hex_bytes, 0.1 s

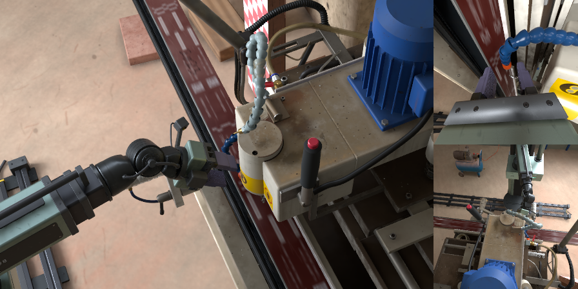R -82 1309 805, 84 53 11, 50 -84 21, 42. Base. Camera 2308, -6 83 55, 100 8 0

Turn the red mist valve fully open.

7DE7F17987C279A83A8DF800800800
